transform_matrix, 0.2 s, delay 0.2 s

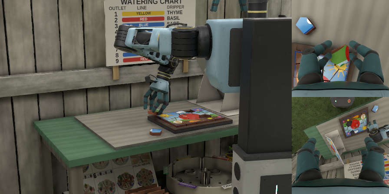R 443 -37 504, 0 0 -100, 0 100 0, 112, tips 19 -66 131, 19 66 131, -19 66 131, -19 -66 131. L 457 285 80, -18 35 -92, 88 48 1, 40, tips 19 28 131, 19 -28 131, -19 -31 132, -19 30 132. Base. Camera -1264 549 545, 96 -13 -23, -14 -99 -1
right matrix: -1.000 0.000 -0.002 0.443 0.000 1.000 -0.003 -0.037 0.002 -0.003 -1.000 0.504; gripper: 0.112; thumb: 0.019 -0.066 0.131; index: 0.019 0.066 0.131; middle: -0.019 0.066 0.131; ring: -0.019 -0.066 0.131
left matrix: -0.444 0.878 -0.181 0.457 0.805 0.479 0.350 0.285 0.394 0.010 -0.919 0.080; gripper: 0.040; thumb: 0.019 0.028 0.131; index: 0.019 -0.028 0.131; middle: -0.019 -0.031 0.132; ring: -0.019 0.030 0.132
base: 0.000 0.000 0.000

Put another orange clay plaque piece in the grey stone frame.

right matrix: -1.000 0.000 -0.001 0.442 0.000 1.000 -0.001 -0.037 0.001 -0.001 -1.000 0.504
left matrix: -0.760 0.566 -0.320 0.439 0.520 0.824 0.222 0.139 0.390 0.002 -0.921 0.080; middle: -0.019 -0.020 0.129; ring: -0.019 0.020 0.130
